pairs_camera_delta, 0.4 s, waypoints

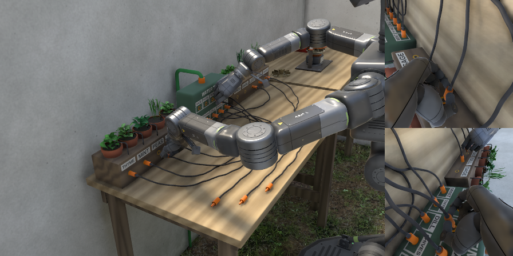R 110 -108 1608, -44 53 73, -55 48 -68, 3, tips 18 34 106, 19 58 108, 7 45 64, -10 43 56, -22 42 51. L -93 101 1368, -62 62 48, -55 9 -83, 3, tips 18 -33 107, 18 -58 108, 7 -45 63, -10 -43 56, -22 -42 51. Base. Camera 1524, -6 -89 -44

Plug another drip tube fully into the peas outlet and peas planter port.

R: position x=-1 y=+0 z=+1 rotation rx=-1.6 ry=+0.9 rz=-2.3 grip=-3 thumb thumb_x=+1 thumb_y=+3 thumb_z=-1 index index_x=+1 index_y=-5 index_z=-2 middle middle_x=+0 middle_y=+0 middle_z=+0 ring ring_x=+0 ring_y=+0 ring_z=+0 little little_x=+1 little_y=-1 little_z=+1 | L: position x=-1 y=-2 z=+1 rotation rx=-0.1 ry=+1.7 rz=+0.5 grip=-3 thumb thumb_x=+0 thumb_y=-4 thumb_z=-2 index index_x=+1 index_y=+5 index_z=-3 middle middle_x=+0 middle_y=+0 middle_z=+0 ring ring_x=+0 ring_y=+0 ring_z=+0 little little_x=+0 little_y=+0 little_z=+0 | base forward=+0 left=+0 turn_left=+0.0
